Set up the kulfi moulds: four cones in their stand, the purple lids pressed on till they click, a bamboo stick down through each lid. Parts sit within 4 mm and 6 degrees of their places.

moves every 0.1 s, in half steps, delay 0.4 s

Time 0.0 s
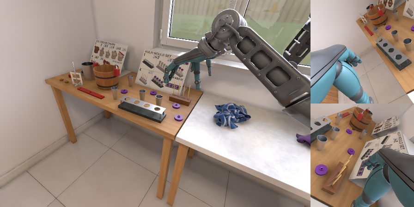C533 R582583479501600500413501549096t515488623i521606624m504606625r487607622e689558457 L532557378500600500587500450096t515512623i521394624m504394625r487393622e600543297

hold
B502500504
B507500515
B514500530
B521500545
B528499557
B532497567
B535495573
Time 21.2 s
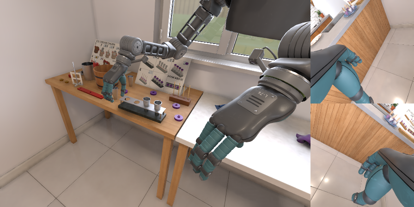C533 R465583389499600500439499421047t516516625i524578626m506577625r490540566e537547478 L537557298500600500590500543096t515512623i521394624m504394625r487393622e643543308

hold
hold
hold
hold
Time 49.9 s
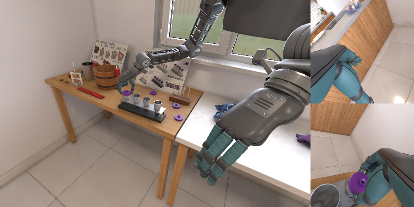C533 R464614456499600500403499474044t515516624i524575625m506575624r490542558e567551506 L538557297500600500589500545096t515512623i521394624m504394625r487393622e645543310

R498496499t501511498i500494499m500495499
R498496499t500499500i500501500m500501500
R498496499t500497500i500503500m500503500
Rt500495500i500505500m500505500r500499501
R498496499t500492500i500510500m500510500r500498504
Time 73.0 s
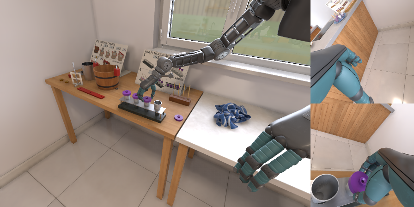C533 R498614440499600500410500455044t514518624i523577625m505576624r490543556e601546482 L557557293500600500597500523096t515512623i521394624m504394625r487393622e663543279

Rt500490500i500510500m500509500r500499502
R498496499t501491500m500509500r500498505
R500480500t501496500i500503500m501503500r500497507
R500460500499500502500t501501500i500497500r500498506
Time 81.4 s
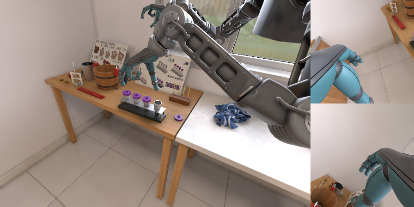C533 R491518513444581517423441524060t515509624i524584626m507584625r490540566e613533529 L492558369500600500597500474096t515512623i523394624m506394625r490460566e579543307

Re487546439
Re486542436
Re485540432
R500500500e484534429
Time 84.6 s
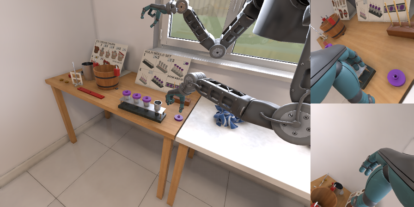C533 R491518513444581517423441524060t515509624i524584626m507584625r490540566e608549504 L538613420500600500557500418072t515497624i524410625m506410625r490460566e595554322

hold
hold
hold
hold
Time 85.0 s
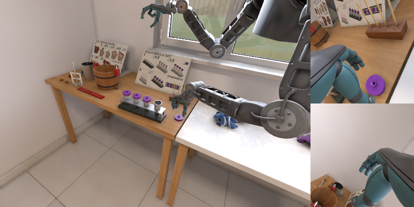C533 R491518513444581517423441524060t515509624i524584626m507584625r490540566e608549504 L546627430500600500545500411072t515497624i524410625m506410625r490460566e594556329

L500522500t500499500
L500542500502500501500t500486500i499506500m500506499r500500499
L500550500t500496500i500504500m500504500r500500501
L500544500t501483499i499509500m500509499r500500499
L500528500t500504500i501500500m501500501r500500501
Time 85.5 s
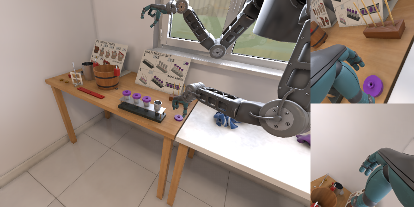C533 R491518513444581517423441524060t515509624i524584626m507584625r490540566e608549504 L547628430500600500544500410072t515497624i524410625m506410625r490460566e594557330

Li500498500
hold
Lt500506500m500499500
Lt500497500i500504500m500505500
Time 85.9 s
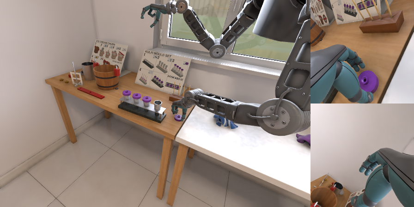C533 R491518513444581517423441524060t515509624i524584626m507584625r490540566e608549504 L547637430500600501544501410058t515488624i523415625m506415625r490460566e594557332

hold
L500500500i500505500m500505500
Lt500496500i500505500m500506500
Lt500496500i500505500
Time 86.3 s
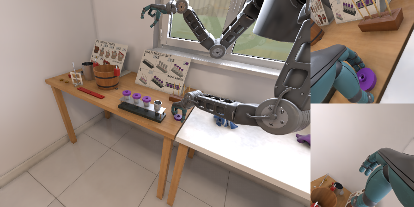C533 R491518513444581517423441524060t515509624i524584626m507584625r490540566e608549504 L547638430500600501544501410063t515492625i523414625m507414626r490460567e594557333

Lt500496500
Lt500496500
Lt500493499i500504499m500504498r500500499
Lt501478496i499511498m499511497r500500497
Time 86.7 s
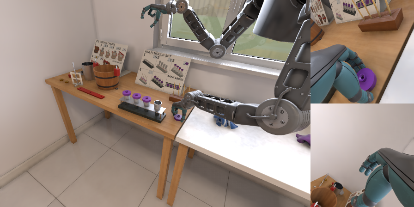C533 R491518513444581517423441524060t515509624i524584626m507584625r490540566e608549504 L547638430500600501544501410054t515489625i523419626m507420626r490460567e594557333

Lt503467492i499517497m499517495
Lt502472494i499514498m499513497r500500497
Lt502478496i499512498m500512497r500500497
Lt501484498i499509499m500508499r500500497
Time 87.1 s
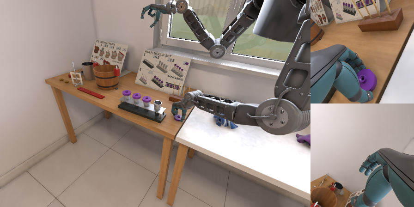C533 R491518513444581517423441524060t515509624i524584626m507584625r490540566e608549504 L547638430500600501544500410048t515486625i524422625m507423625r490460566e594557333

Lt501488498i499506499m501506499r500500497
Lt500491499i499505499m500505499r500499497
Lt500493499i499504499m500504499
Lt500495500i499503500r500499498
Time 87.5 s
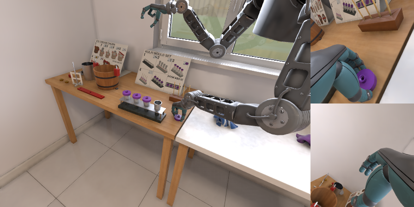C533 R491518513444581517423441524060t515509624i524584626m507584625r490540566e608549504 L547638430500600501544501410045t515485624i524424625m506425625r490460562e594557333

L500496500t500496500i500502500m500502500r500499500
L500478500500502500500t500496500r500500502
L498454499500506500500t500496500m500501500
L492426499500512500500r500501503
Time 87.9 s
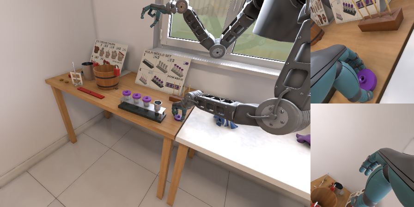C533 R491518513444581517423441524060t515509624i524584626m507584625r490540566e608549504 L547638430500600501544501410047t515486624i524424625m506425625r490459559e594557333

L485408501500518500500t501496500m500502499
L470402503498522499500t501494499
L453408501498522499500t501493499i499503500m500503499
L432424502500522500500t500492499r500499498
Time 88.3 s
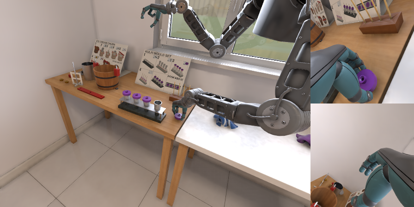C533 R491518513444581517423441524060t515509624i524584626m507584625r490540566e608549504 L547633430500600501543501410048t515487625i524424625m506425626r490459560e593557331

L417442502500524500500i499504499m500504499
L404458502500524500500r500499498
L402468503500522500500t500494500
L417476504500518500500t500493500r500500499
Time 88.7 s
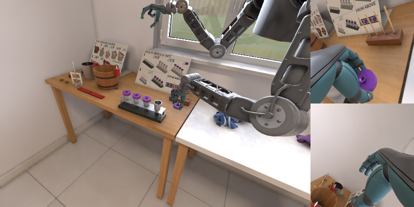C533 R491518513444581517423441524060t515509624i524584626m507584625r490540566e608549504 L542617431500600500532500405048t515487624i524423625m506425625r490459562e582553326

L435482504501514498500t500492499i500504500
L466492501t501490499r500500498
L487498500500502500500r500499498
Lt500492500
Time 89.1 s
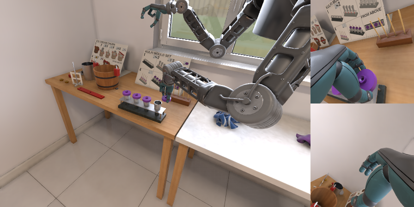C533 R491518513444581517423441524060t515509624i524584626m507584625r490540566e608549504 L522605431499600500514500401047t515486624i523424625m506425625r490458560e565547328

Lt500494500m500503500
L500502500t500495500i499503500r500501501
L499520497t500496500i499502500m500502500r500501502
L497538497r500501503
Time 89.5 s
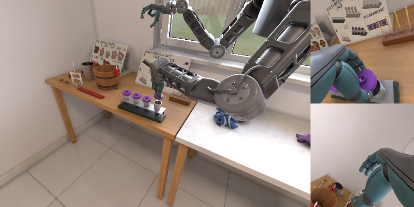C533 R491518513444581517423441524060t515509624i524584626m507584625r490540566e608549504 L513602431500600500507500400047t515486624i524423625m506425625r490458558e559545332

L499544497t500496500i500502500r500501503
L500536500r500501503
L500528500t500495499
L500520500
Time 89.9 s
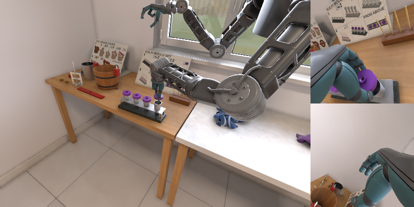C533 R491518513444581517423441524060t515509624i524584626m507584625r490540566e608549504 L513603431500600500507500400047t515487625i523423626m506425626r490458558e559545332

L500512500t500496499
hold
Lr500500501
Lt500496500
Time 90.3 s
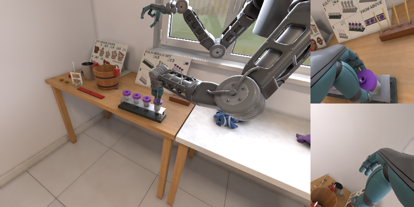C533 R491518513444581517423441524060t515509624i524584626m507584625r490540566e608549504 L513611431500600500507500400048t515487625i524423626m506425626r490459562e560546334

Lt500491500i500504499m500504499
L501508496t502475496i499512498m500511497r500500499
L504516495t504459488i498520495m500519493r500499498
L504520493t505449481i497526493m499524491r500500497
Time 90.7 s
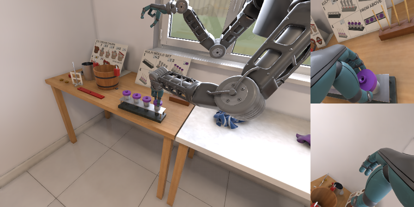C533 R491518513444581517423441524060t515509624i524584626m507584625r490540566e608549504 L513613431500600500507500400048t515487624i524423626m506425626r490459562e560547334

L507524492m499524491r500500497
L507524492t505450480i497527493m499524491r500499497
Li498526493m500525491r500499497
hold
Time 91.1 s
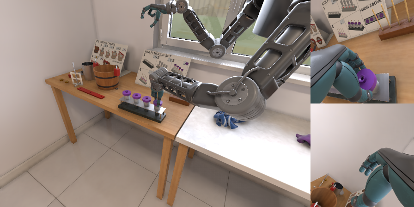C533 R491518513444581517423441524060t515509624i524584626m507584625r490540566e608549504 L513613431500600500507500400044t515485624i524425625m506426625r490459561e561547334

Lr500499498
L506520494t504461488i497520496m500519494
L503510499t501486498i499507499m500507498r500500501
L499500502t500501500i500499500m500499500
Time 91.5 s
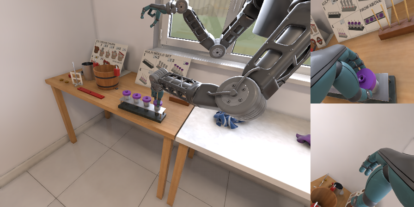C533 R491518513444581517423441524060t515509624i524584626m507584625r490540566e608549504 L513614431500600501507501400044t515484624i524424625m505426625r490458557e561547333

L499498502t500503500i500497500m500497500
Lt500504500i500495500m500495500
Lt500507500i499490500m500490500r500501504
L499496502t500505500i499494500m500493500r500501505
L499484502t500501500i499498500m500497500r500501505
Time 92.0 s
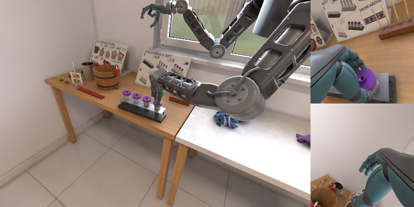C533 R491518513444581517423441524060t515509624i524584626m507584625r490540566e608549504 L513614431500600500507500400046t515486624i525424625m506425625r490458557e560547334

L500472500r500501504
L500462500t500498500r500501503
L500458500i500501500
L500472500r500500501
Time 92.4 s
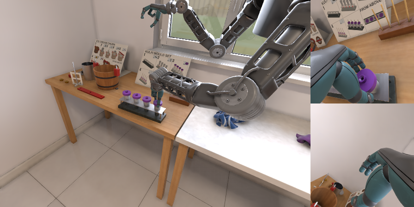C533 R491518513444581517423441524060t515509624i524584626m507584625r490540566e608549504 L513613431500600500507500400061t515492624i524415625m506416625r490459561e560547334

L500490500r500500501
hold
hold
L521494518t500495500i500505500m501505500
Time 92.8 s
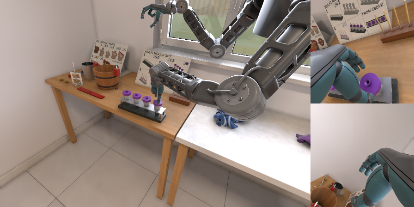C533 R491518513444581517423441524060t515509624i524584626m507584625r490540566e608549504 L513606431500600500507500400059t515490624i524416625m506416625r490460565e559545332

L547488537502500501500
L570484555t500495500i500505500m500505500
L580482563504500499500t500496500i500505500m500505500
L585480566504500499500t500496500i500505500m500505500
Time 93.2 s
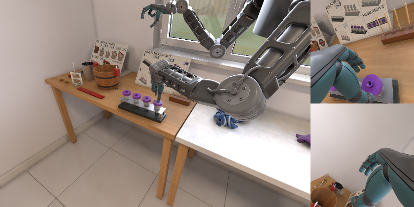C533 R491518513444581517423441524060t515509624i524584626m507584625r490540566e608549504 L513605431500600500508500400059t515490624i524417625m506416625r490460566e559545332

L587480567504500499500t500496500i500505500m500505500
L585478568504500501500t500496500i500505500m500505500
L585478566504500501500t500496500i500505500m500505500e538524544
L585480566504500499500t500496500i500505500m500505500
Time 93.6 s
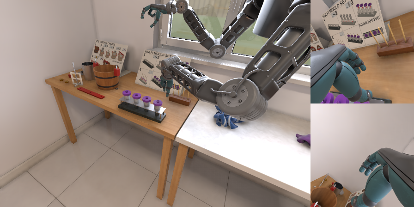C533 R491518513444581517423441524060t515509624i524584626m507584625r490540566e608549504 L527601443500600502507502400046t515484624i524424625m506423625r490460566e563548335

L587480567504500499500t500495500i500505500m500505500
L585482568504502499500t500495500i500505500m500505500
L583486566504502499500t500495500i500505500m500505500
L570500555504500501500t500495500i500506500m500505500
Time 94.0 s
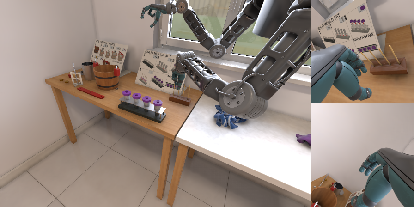C533 R491518513444581517423441524060t515509624i524584626m507584625r490540566e608549504 L543597455499600504507504400036t515480624i524429625m506429625r490460566e569553343

L552510541t500495500i500506500m500505500
L528510522502500501500t500495500i500506500m500505500
Lt500495500i500506500m500505500
Lt500495500i500506500m500505500
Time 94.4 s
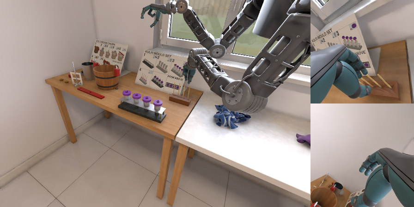C533 R491518513444581517423441524060t515509624i524584626m507584625r490540566e608549504 L563593471500600508506508401023t515474625i524436626m506436625r490460566e577556354

Lt500495500i500506500m500505500
Lt500495500i500505500m500505500
Lt500495500m500505500
Lt500495500
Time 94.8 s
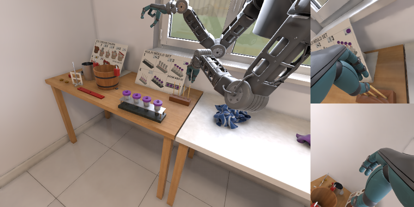C533 R491518513444581517423441524060t515509624i524584626m507584625r490540566e608549504 L568595475499600509507509401010t515468625i524443626m506442625r490460566e581557358

Lt500494500
Lt500495499i499503499m500502499
Lt501483493i497509496m499508496r500500498
Lt502479490i497511495m499510494r500500497
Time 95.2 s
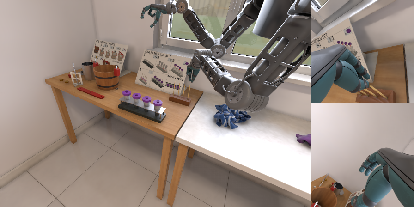C533 R491518513444581517423441524060t515509624i524584626m507584625r490540566e608549504 L568595475499600509507509401000t515462625i524449626m506448625r490460566e581557358

Lt502484493i498508496m499508496r500500497
Lt501492497i499504498m500504498r500500497
Lt500500499i499501499m499500500r500500497
Li499501500r500500497
Li500501500r500499498
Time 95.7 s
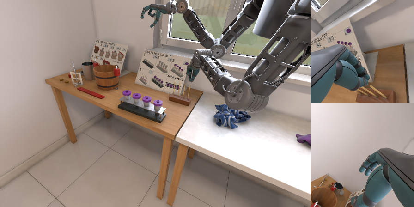C533 R491518513444581517423441524060t515509624i524584626m507584625r490540566e608549504 L568595475499600509507509401000t515457624i523451625m506451625r490460564e581557358

Lt499508501i499499500
Lt499516501i498495501
Lt499514501i497496500m501501500
Li498499499
Li499502498
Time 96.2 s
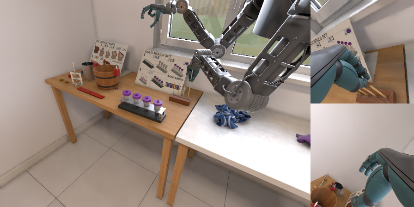C533 R491518513444581517423441524060t515509624i524584626m507584625r490540566e608549504 L568595475499600509507509401000t515459623i524450626m506450625r490460560e581557358

Li500504498
hold
Li500502499
hold
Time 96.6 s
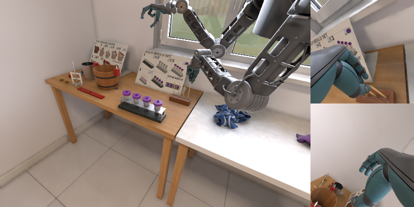C533 R491518513444581517423441524060t515509624i524584626m507584625r490540566e608549504 L568595475499600509507509401009t514473624i521447625m506451625r490459559e581557358

hold
L496522511
L493542521
L494556519501498498500
L498554506
L500538494500500500500
L502516488
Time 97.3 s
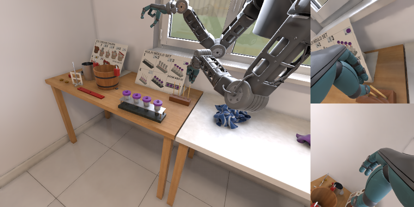C533 R491518513444581517423441524060t515509624i524584626m507584625r490540566e608549504 L568596475499600509507509401008t514474624i521451623m507451625r490459559e581557358

L502504488
L502500488
hold
L501500498
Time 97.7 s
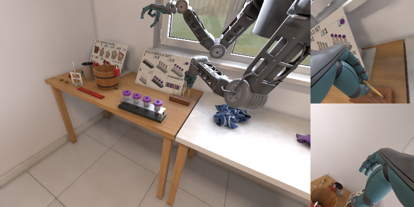C533 R491518513444581517423441524060t515509624i524584626m507584625r490540566e608549504 L567607477500600509507509401008t514474624i521451623m507451625r490459559e582557360

hold
hold
Lt499498501
hold
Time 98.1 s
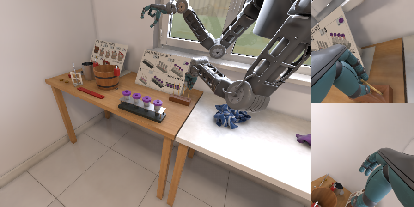C533 R491518513444581517423441524060t515509624i524584626m507584625r490540566e608549504 L567607475500600509507509401008t514474624i521451623m507451625r490459559e582557358

hold
Lt500495500
Lt501494500
Lt501494499
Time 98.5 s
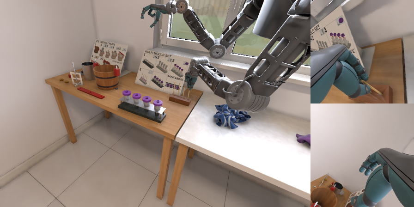C533 R491518513444581517423441524060t515509624i524584626m507584625r490540566e608549504 L568607475500600509507509401007t514473625i521451623m507451625r490459559e582557358

Lt501495499
hold
Lt501495499
Lt502494499
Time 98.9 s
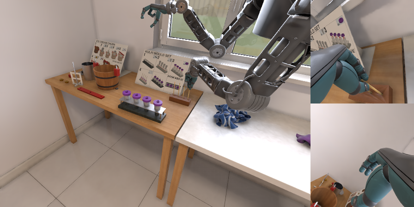C533 R491518513444581517423441524060t515509624i524584626m507584625r490540566e608549504 L568607475500600509507509401002t514468625i521451623m507451625r490459559e582557358

hold
Lt502495499
L500496500t501496499i499502499
L500474500t501497500
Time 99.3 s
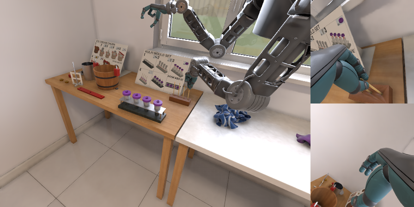C533 R491518513444581517423441524060t515509624i524584626m507584625r490540566e608549504 L568607475500600509507509401000t514464625i521450623m507451625r490459559e582557358

L497450497t501498500i499503499
L484426486499498502500
L465418472497494501500
L442428453497492501500
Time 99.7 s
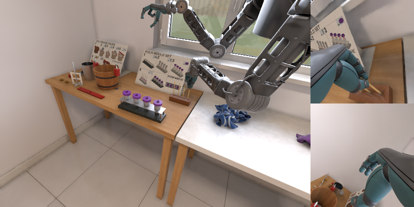C533 R491518513444581517423441524060t515509624i524584626m507584625r490540566e608549504 L568607475500600509507509401000t515463625i521449623m507451625r490459559e582557358

L425448441497492503500
L415462432497492503500
L413464431495492503500
L413466431495492503500
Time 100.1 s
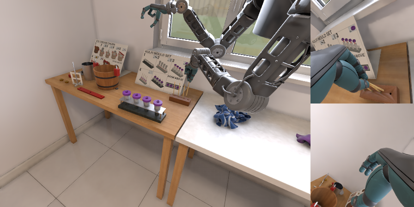C533 R491518513444581517423441524060t515509624i524584626m507584625r490540566e608549504 L564593472499600508509508401000t516463625i520449623m507451625r490459559e580557356

L413466431497492503500
L415468432497490503500
L413468431496490505500
L413472431496492505500
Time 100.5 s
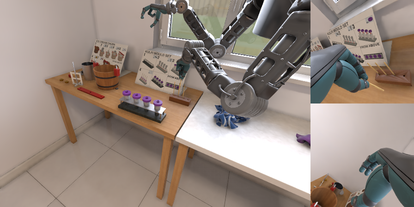C533 R491518513444581517423441524060t515509624i524584626m507584625r490540566e608549504 L545583457496600505515506401000t516463625i520449623m507451625r490459559e572555347

L415476432497492503500
L429494442496494501500
L446512459497494501500
L471514480
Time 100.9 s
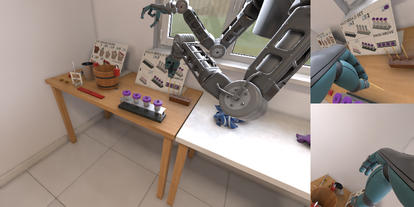C533 R491518513444581517423441524060t515509624i524584626m507584625r490540566e608549504 L527576443493600503522505403000t516463625i520449623m507451625r490459559e566550337

hold
hold
L500500500
hold
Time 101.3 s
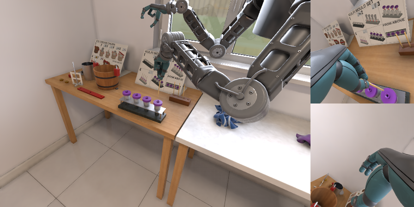C533 R491518513444581517423441524060t515509624i524584626m507584625r490540566e608549504 L513576432492600501526503404000t516463625i520449623m507451625r490459559e561546330

L500502500496500499500
L499502502493500496500
L497502501494500494500
L497504501494500494500
L498508499494500494500
